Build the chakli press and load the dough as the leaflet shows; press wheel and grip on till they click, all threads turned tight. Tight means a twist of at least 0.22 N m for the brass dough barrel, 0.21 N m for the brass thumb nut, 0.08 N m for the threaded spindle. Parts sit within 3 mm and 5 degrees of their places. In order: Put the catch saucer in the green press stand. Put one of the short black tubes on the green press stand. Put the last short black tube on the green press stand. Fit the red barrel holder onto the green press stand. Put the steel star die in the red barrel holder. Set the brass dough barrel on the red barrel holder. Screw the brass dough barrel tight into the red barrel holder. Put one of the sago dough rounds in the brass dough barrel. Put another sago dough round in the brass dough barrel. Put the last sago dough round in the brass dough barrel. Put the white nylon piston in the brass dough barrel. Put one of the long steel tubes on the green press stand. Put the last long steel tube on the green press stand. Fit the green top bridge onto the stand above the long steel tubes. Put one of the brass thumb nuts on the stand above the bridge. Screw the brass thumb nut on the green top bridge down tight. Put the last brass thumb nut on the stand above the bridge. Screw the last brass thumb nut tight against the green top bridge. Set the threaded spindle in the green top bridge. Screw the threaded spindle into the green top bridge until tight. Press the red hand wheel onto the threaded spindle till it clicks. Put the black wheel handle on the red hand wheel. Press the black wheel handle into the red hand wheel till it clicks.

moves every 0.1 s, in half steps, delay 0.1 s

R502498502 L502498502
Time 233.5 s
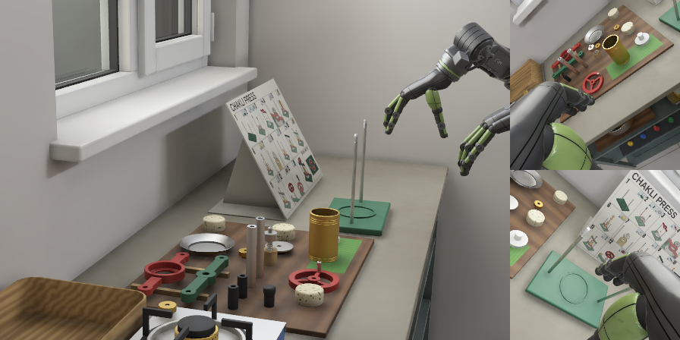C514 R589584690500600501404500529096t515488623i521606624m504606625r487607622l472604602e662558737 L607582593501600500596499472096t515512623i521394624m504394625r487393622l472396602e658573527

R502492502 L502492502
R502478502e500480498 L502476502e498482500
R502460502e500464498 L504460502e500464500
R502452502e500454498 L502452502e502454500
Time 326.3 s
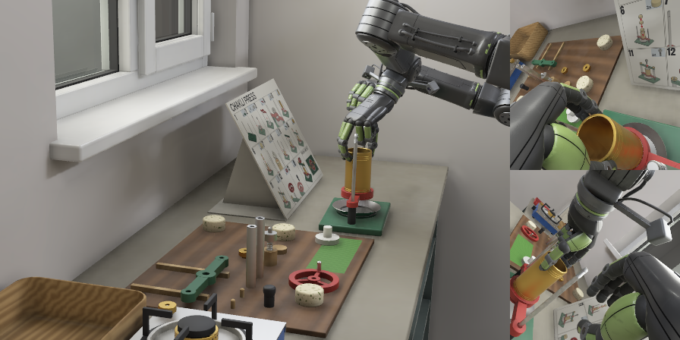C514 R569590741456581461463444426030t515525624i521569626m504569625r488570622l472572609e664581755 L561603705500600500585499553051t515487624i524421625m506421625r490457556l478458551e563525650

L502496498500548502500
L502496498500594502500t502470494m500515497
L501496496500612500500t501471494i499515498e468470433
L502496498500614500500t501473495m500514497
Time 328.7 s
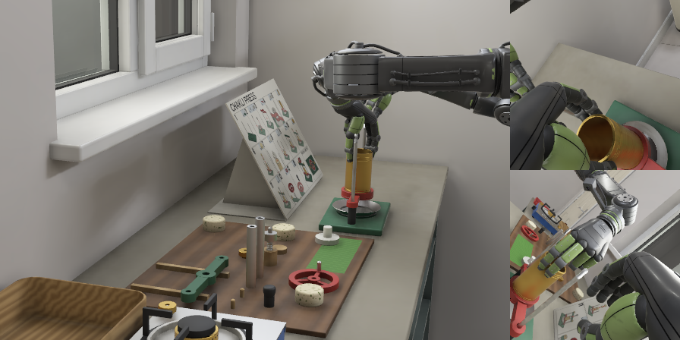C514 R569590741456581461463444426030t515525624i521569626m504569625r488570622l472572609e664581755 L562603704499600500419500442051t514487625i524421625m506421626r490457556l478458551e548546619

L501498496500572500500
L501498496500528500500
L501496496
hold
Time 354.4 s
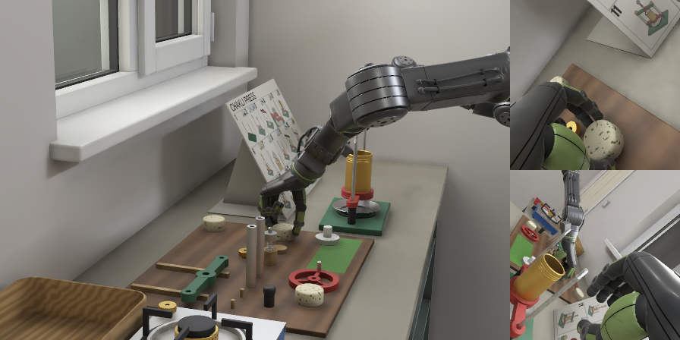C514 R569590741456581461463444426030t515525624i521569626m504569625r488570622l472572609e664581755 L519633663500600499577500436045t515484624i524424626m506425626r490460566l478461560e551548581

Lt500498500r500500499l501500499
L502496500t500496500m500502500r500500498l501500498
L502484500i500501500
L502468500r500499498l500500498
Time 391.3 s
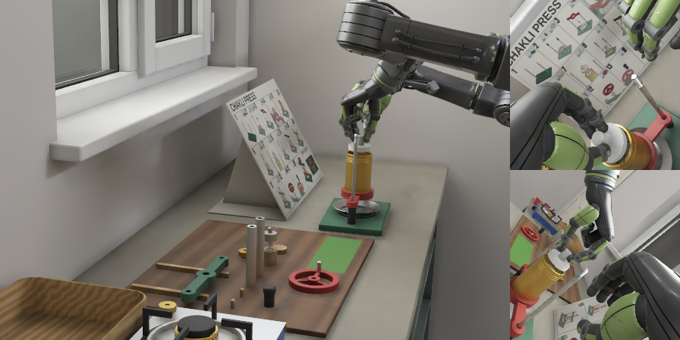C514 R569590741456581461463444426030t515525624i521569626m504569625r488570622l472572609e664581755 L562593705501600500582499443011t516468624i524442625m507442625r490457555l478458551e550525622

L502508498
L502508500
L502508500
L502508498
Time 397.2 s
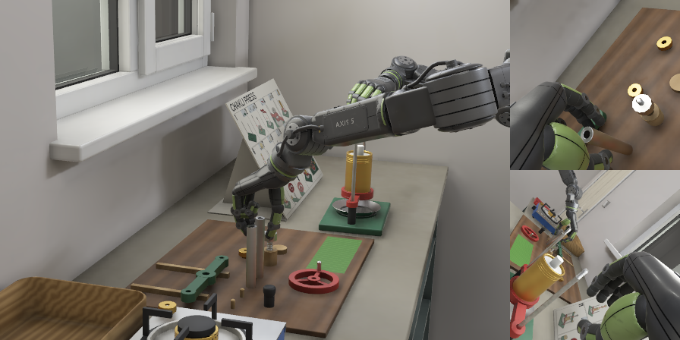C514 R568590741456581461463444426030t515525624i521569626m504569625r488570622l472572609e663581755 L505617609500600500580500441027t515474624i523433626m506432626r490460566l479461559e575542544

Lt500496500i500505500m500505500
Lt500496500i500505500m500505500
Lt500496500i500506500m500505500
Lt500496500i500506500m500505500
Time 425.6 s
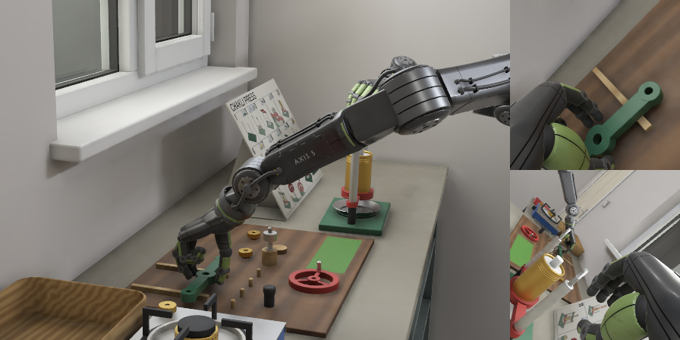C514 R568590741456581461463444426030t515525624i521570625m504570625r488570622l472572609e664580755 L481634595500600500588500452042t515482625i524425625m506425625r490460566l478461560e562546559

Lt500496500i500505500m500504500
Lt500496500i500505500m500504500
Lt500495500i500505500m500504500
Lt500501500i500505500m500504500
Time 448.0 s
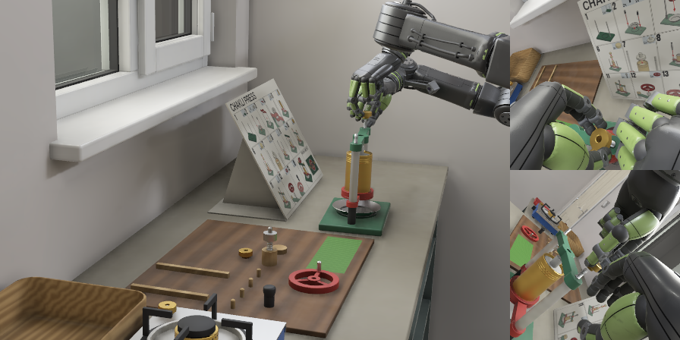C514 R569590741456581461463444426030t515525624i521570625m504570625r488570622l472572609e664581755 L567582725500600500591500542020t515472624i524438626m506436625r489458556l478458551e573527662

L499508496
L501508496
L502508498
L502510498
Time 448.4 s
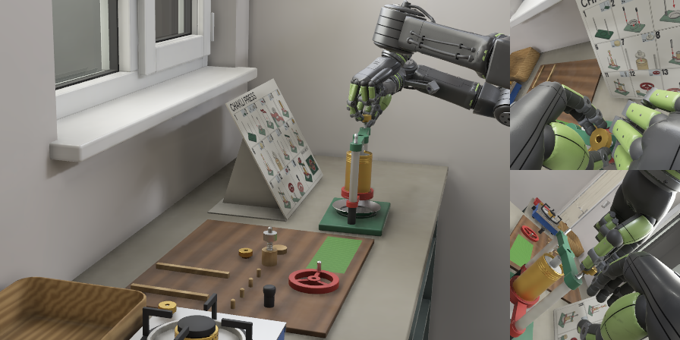C514 R569590741456581461463444426030t515525624i521570625m504570625r488570622l472572609e664581755 L567584725500600500591500542020t515472624i524438626m506436625r489458556l478458551e572528662

L500510498500500498500
L499508496
L501508496
L501506496
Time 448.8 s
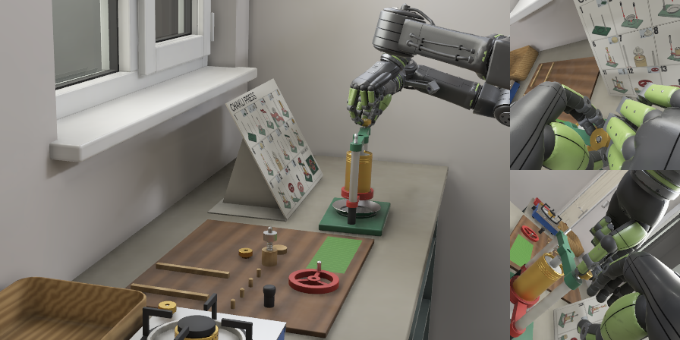C514 R569590741456581461463444426030t515525624i521570625m504570625r488570622l472572609e664581755 L567587725501600500591499542020t515472624i524438626m506437625r489458556l478458551e572530662

L501496496
hold
hold
hold
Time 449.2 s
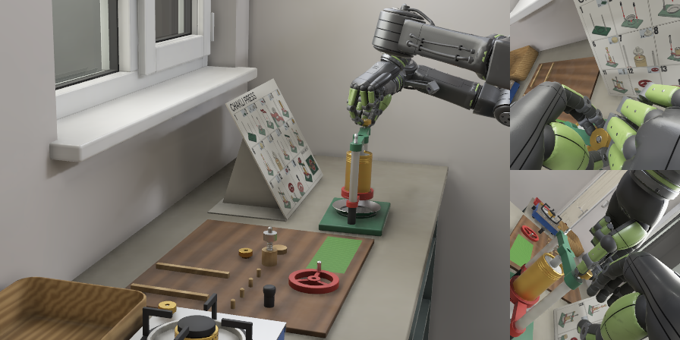C514 R569590741456581461463444426030t515525624i521570625m504570625r488570622l472572609e664581755 L567587725501600500591499542020t515472624i524438626m506437625r489458556l478458551e572530662

hold
hold
L500498498500546500500t502487497i498508498m500506498r500499500
L500498498500594500500t502486496m500507497
L500498498502612502500e435500421
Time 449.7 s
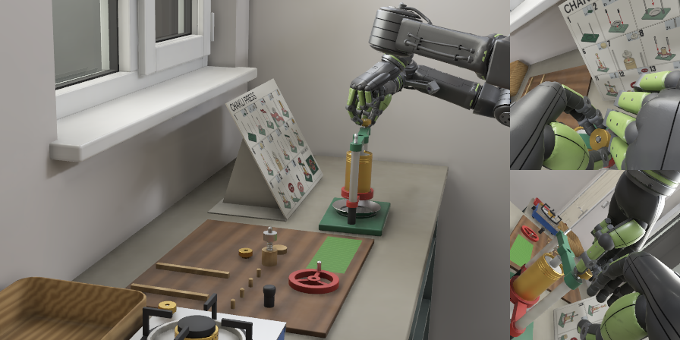C514 R569590741456581461463444426030t515525624i521570625m504570625r488570622l472572609e664581755 L567587726501600499600499510020t516472624i524438626m507437625r490457556l478458551e566528656

L500498498500612502500t501485496i499508497
L500498500500614500500t500485496m499505498
L502498500500612500500t499485496
L502498498500608500500e462514422
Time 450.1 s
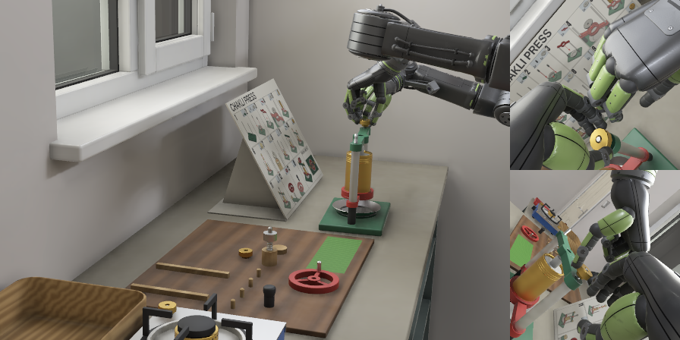C514 R569590741456581461463444426030t515525624i521570625m504569625r488570622l472572609e664581755 L567587726500600499580499440019t517472624i524439625m506437625r490457556l478458551e557529642

L502498498500602500500
Rm499504501 L504498499500594502500
Rm499507501 L504498499500588502500t496486496
Rm499507501 L502498500500580502500
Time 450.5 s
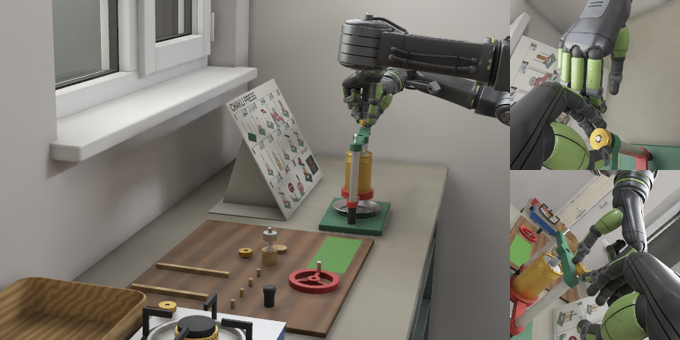C514 R569590742455580460463443427027t515525624i521568625m504565625r488570622l472572609e664581755 L567587725500600500513500401019t518472624i524438626m505438625r490457556l478458551e550534627

Rm499507501 L504498499500564502500
R499498496500500500500m498509501 L502498498500492500500
Rm498510502 L502498498t494487496i497512497m503501499
Rm498509502
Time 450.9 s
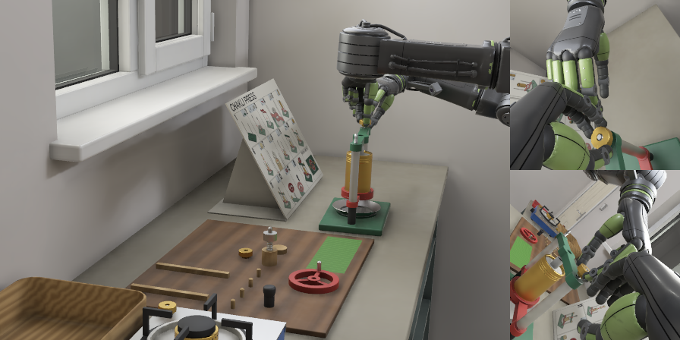C514 R570590742455579459464442427029t515525624i521569625m504568625r488570622l472572609e665581755 L567587725501600501503501400018t517471624i525437626m505439624r490457556l478458551e550536626

Li497511497
Rm498508501
R495494495
R501494506
R507494517
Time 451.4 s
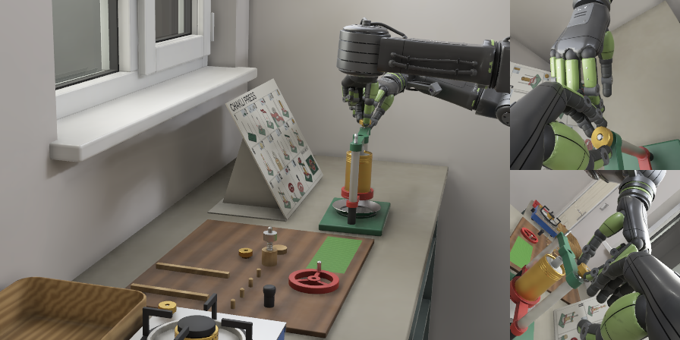C514 R570590742455580460464442426030t515525624i521569625m504569625r488570622l472572609e665581755 L567586725500600501504501400018t516471624i525436626m505439624r490457556l478458551e550535626

R516494529
R524496538m500502501
R524498536m501496500
R518498527m502494499
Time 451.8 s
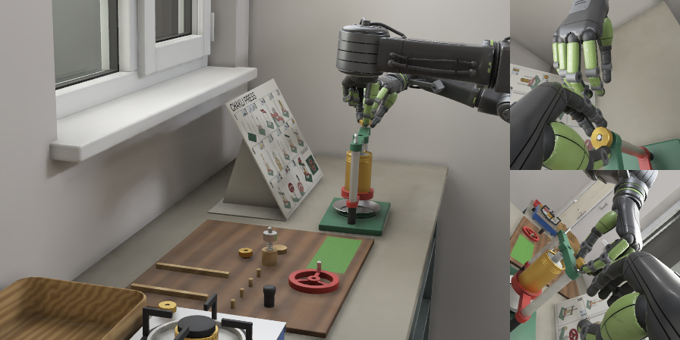C514 R574590750455580460464443427033t515525624i521569625m503576626r488570622l472572609e666579757 L567587725500600500503500400019t515471624i525437626m506438624r490457556l478458551e550535626

R509498514
hold
Rm500499500
hold
R501496496
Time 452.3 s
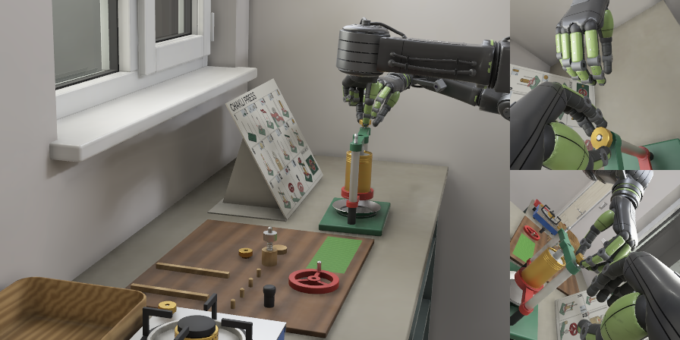C514 R576590753455580460464443427030t515525624i521569625m504570625r488570622l472572609e667578757 L567587725500600500503500400019t515471624i525437626m506438625r490457556l478458551e550535626

hold
L499498496500514500500
L499498496498544500500
L500500498498568498500
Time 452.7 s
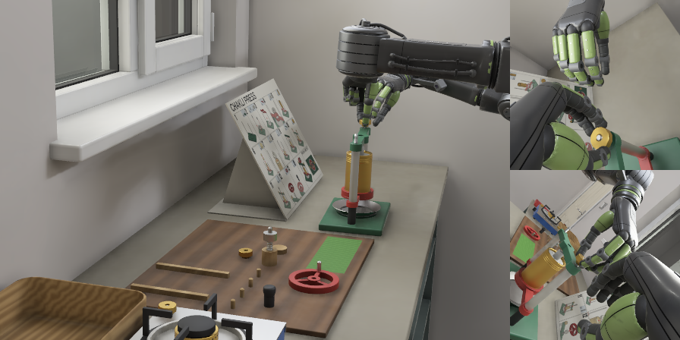C514 R576590753455580460464443426030t515525624i521569625m504570625r488570622l472572609e667578758 L567587725500600500494500400019t514471624i525437626m506437625r490457556l478458551e550535626

L500500498498580498500
L499498496500586500500
L499500496500590500500
L501500496498594500500
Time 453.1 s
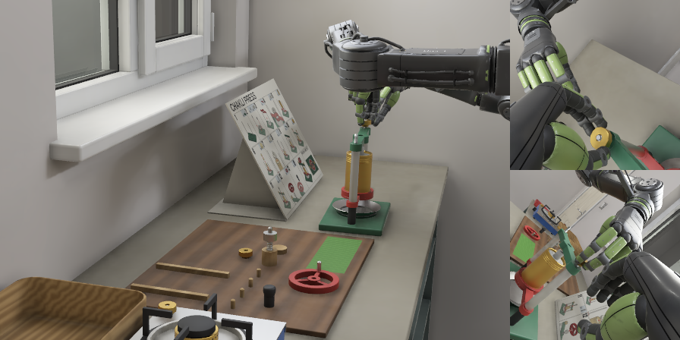C514 R576590753455580460463443426030t515525624i521569625m504570625r488570622l472572609e667578758 L567587725500600500439500421019t514471624i525437626m506437625r490457556l478458551e552542632

L501500496498596500500
L501500496498594498500
L501498496498564498500t501488497i497511497
L501498494498526500500
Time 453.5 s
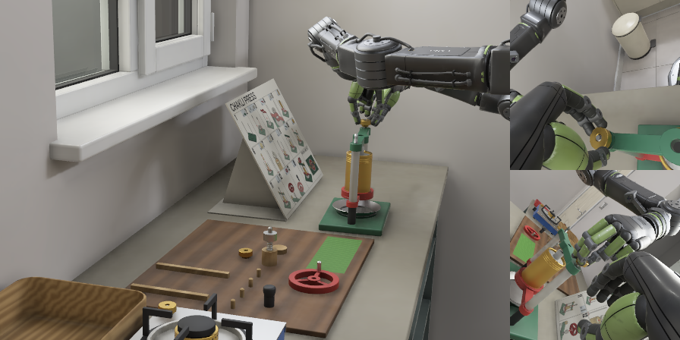C514 R576590753455580460463443426030t515525624i521569625m504570625r488570622l472572609e667578758 L567587726501600499403501476019t513471624i524437626m506437624r490457556l478458551e562544651

L501498494
Lt501491498i498509497m500503500
Lt501492498i498507497m500502499
L501500496t500497499i499503499m500501500
L501502496500496500500t500501500i500499500m500499500
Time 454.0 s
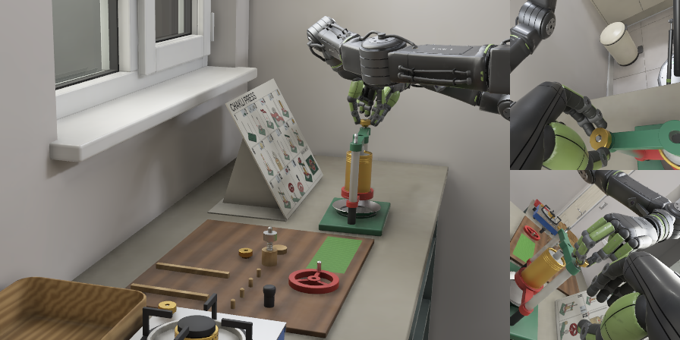C514 R576590753455580460464443426030t515525624i521569625m504570625r488570622l472572609e667578758 L567587725501600499402500481019t513472624i524438626m506437625r490457556l478458551e565543655

L502502498500468502500t500503500i500497500m501497500
L502502498500434502500t500504500i500495500m501495500e451512430
L500500498502414500500t501505500i499491499m500493500r500502503l501502502
L500498498502406500500t501502500i499494499m500496500r500501503l500501503e455494409
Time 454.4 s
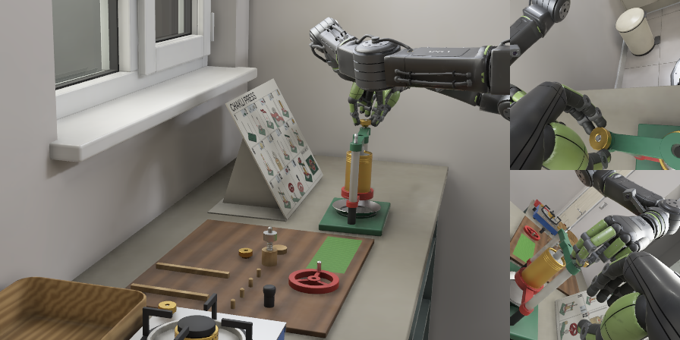C514 R576590753455580460464443427030t515525624i521569625m504570625r488570622l472572609e667578758 L567587726499600498409499458025t513475624i524434626m506434625r490457556l478458551e559544647

L502496498502402500500t501501500i500497499r500502507l501502505
L504494497504408501500t501499500i500501500l500500504e474466440
L504498497504416499500r500500504l500500502
L502496498502422500500r500500502l500500502
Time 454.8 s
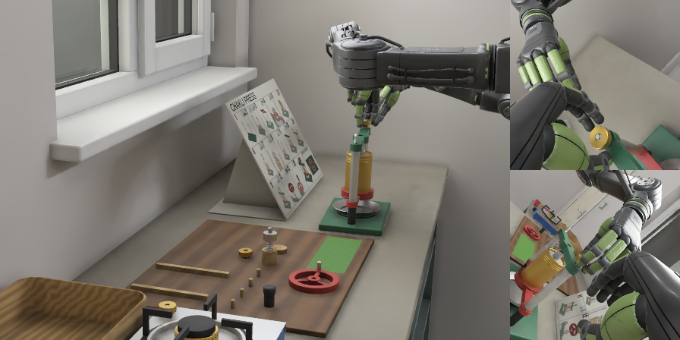C514 R576590753455580460464443426030t515525624i521569625m504570625r488570622l472572609e667578757 L567587726499600499457499410032t514477624i524429625m506430625r490459562l478460556e551540630

L500496498502422500500r500500502
L500498498502422500500e504488507
Re498496500 L500498498502420500500l501500501
L500496498502412500500r500501501l501500501e511496534
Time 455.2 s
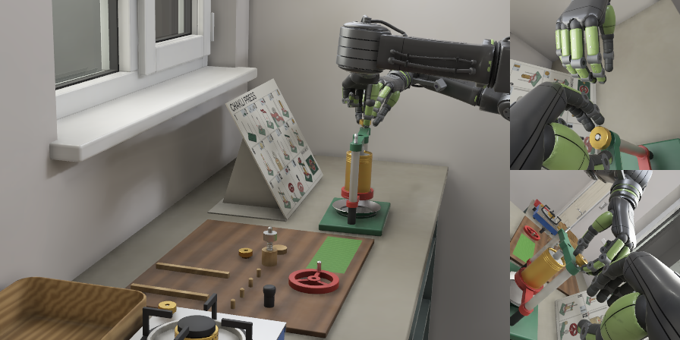C514 R576590753455580460464443426030t515525624i521569625m504570625r488570622l472572609e667579758 L567587725499600500514500401031t515476624i524430625m506430625r490459565l478460558e550534627

L500494500502404500500
L502504498502396500500l500501501e531494573
L500498498502388502500
L502496498500384500500
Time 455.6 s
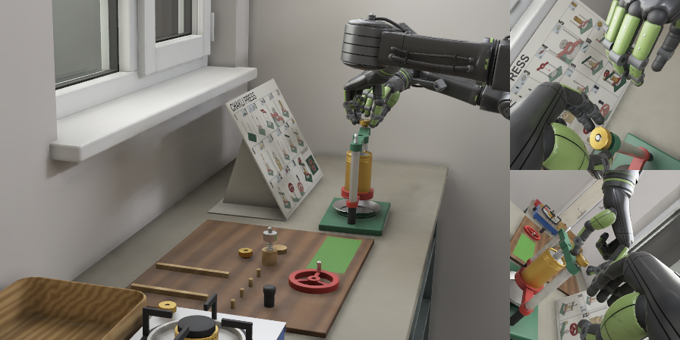C514 R576590753456580460463443426030t515525624i521569625m504570625r488570622l472572609e667578758 L566587725499600501581501441031t515476624i524430625m506430625r490460566l478461559e557532642

L503500495500382500500e562506596
L503500493500382500500e566502587
L501498494500382500500
L503498495500408500500
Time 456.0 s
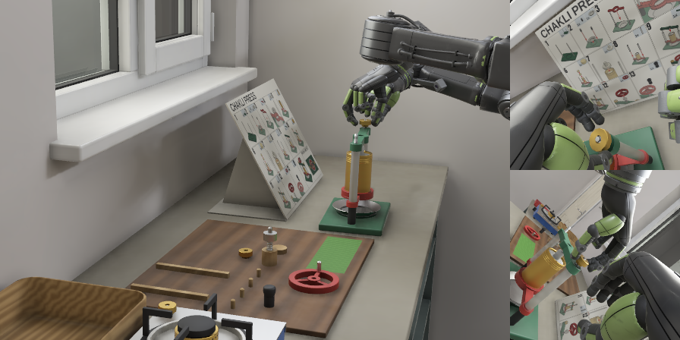C514 R576590753456580460463443426030t515525624i521569625m504570625r488570622l472572609e667578758 L566587725498600500597502524031t515476624i524430625m506430625r490460566l478461559e570534660

L503500495500456500500
hold
hold
L501498496500500500500
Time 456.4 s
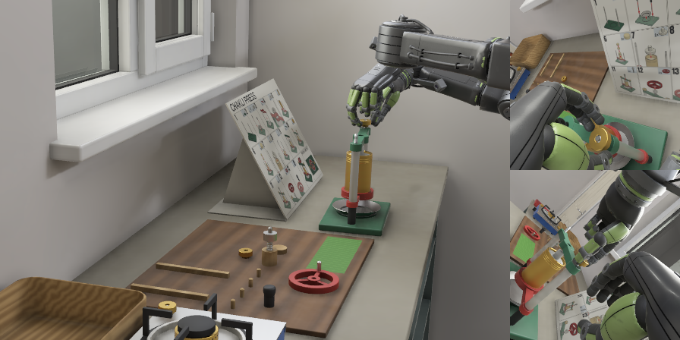C514 R576590753455580460463443426030t515525624i521569625m504570625r488570622l472572609e667578758 L567587725498600499585502553031t515476624i524430625m506430625r490460566l478461559e573536664

Li500504500m500504500
L500498498500502500500
L500496498i500504500
L500496498500504500500i500504500m500504500
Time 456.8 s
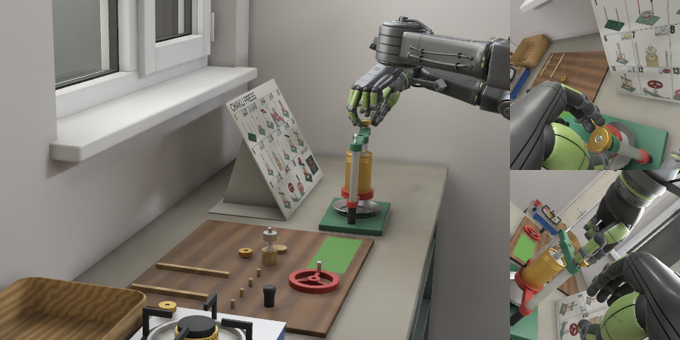C514 R576590753455580460464443426030t515525624i521569625m504570625r488570622l472572609e667578758 L567587725498600499585502552029t515477624i524433625m506433625r490460566l478461559e574536664

Li500504500
L499498496500502500500i500505500m500504500
L499498496500528500500i500505500m500504500e485486485
L500498498500574500500i500505500m500504500
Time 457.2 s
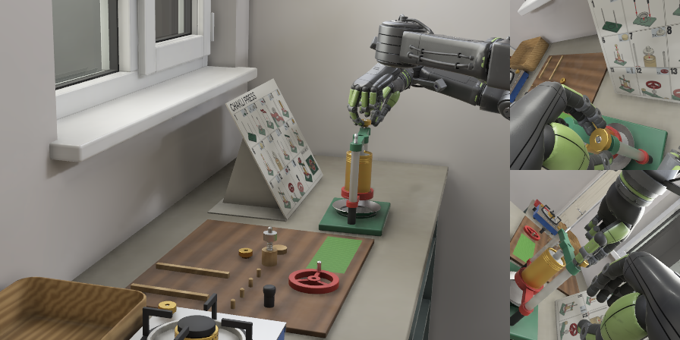C514 R576590753455580460464443426030t515525624i521569625m504570625r488570622l472572609e667578758 L566587725498600499587502549024t515477624i524438625m506438625r490460566l478461559e572534662

L500498498500606500500t500497500i500501500m499500500
L502498498500616500500t501491499i499503499m500501499r500499498l501500499e437482419
L504498497500616500500t501486497i499505498m500503498r500500497l501499497
L504498497500616500500t500486496i499507497m500505498e447496411
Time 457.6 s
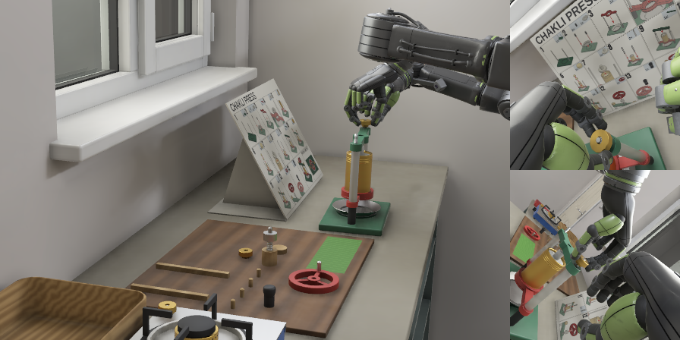C514 R576590752455580460464443426030t515525624i521569625m504570625r488570622l472572609e667578758 L566587725498600500599502485022t515476624i524438626m506439625r490460566l478461559e562531650

L502498498500612500500t500486497i499510497m500508498r500500497l501500497
L502496498500608500500r500500497l501500498e467508425
L502496498500600498500t499487497l500500498e478502441
L504498497500588498500m500508497r500500497l500500498
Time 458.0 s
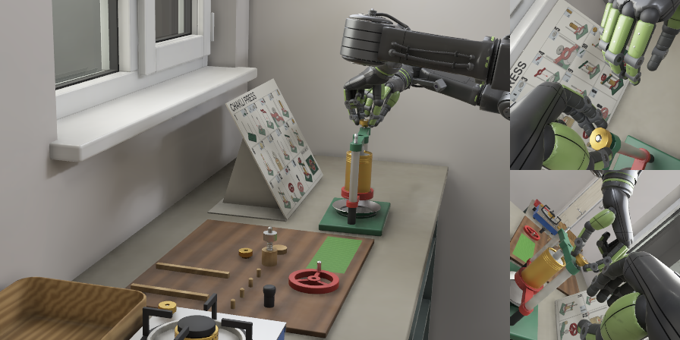C514 R576590753455580460463443427030t515525624i521569625m504570625r488570622l472572609e668578758 L567587726499600501554501416019t516473624i525438626m506439625r490460562l479461556e552531632

L503498495500578498500
L503498495500574498500r500499497l500499498
L503498495500574498500
R501498496e495498497 L503498495500576498500e503532516
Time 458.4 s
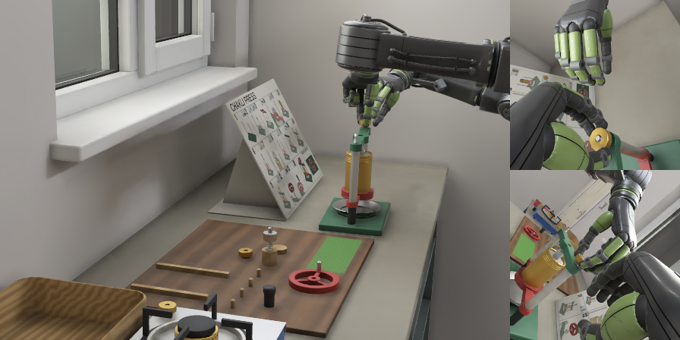C514 R576590753455580460463443427030t515525624i521569625m504570625r488570622l472572609e668579758 L567587726500600501489501401019t515473624i525439626m507439626r490460558l478460553e550536626

Re496496499 L503498495500578498500i497510497m499508496r500499498l500499498
L503498495498584498500
L501498494498592498500
L501498494498596498500t501487497r500498499
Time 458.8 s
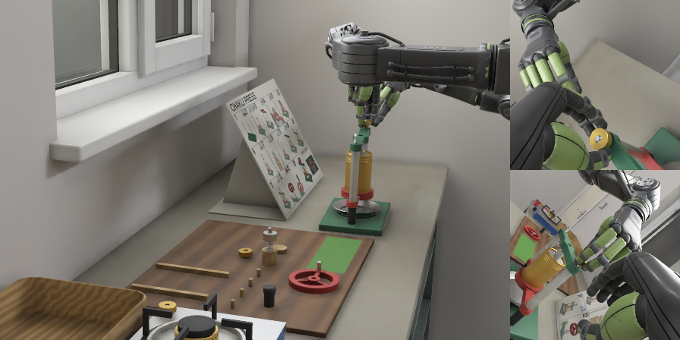C514 R576590753456580460464443426030t515525624i521569625m504570625r488570622l472572609e668578758 L567587726500600501441501419019t515473624i524438626m506439625r490459557l478459551e552541632

L501498494498596498500e557498603
L503498493500586498500
L503498493500552500500t500492498i499508497m500506498
hold
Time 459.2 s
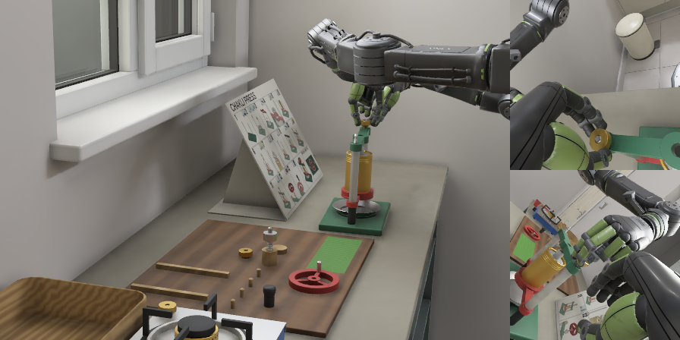C514 R576590753455580460464443426030t515525624i521569625m504570625r488570622l472572609e668578758 L567587726502600500403502474019t515473624i524439626m506439625r490457556l478459551e562542651

Lt501490498
Lt501488497
L501498496500500500500t502487497i499508498m500507497
hold
